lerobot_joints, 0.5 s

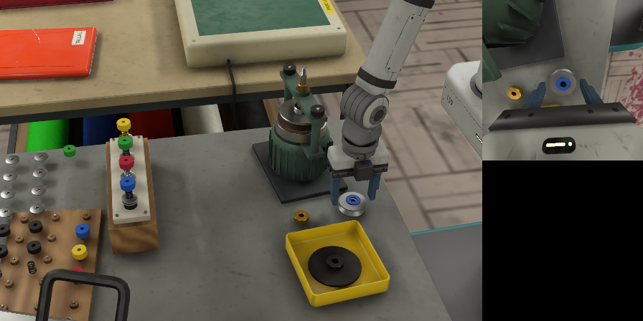R joints -23 36 119 1 24 114, 477 181 35, 0 1 -100, -100 2 0, 68. Torso joints 488. Base. Camera 920 1184 1020, -16 -75 -64, -98 21 0
{"j1.pos": -23.2, "j2.pos": 36.2, "j3.pos": 119.3, "j4.pos": 0.8, "j5.pos": 24.5, "j6.pos": 113.7, "grip.pos": 62, "t1.pos": 488.3, "forward.pos": 0.0, "left.pos": 0.0, "turn_left.pos": 0.0}

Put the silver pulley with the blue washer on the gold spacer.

{"j1.pos": -23.3, "j2.pos": 38.9, "j3.pos": 119.2, "j4.pos": 0.9, "j5.pos": 21.9, "j6.pos": 113.6, "grip.pos": 62, "t1.pos": 488.3, "forward.pos": 0.0, "left.pos": 0.0, "turn_left.pos": 0.0}
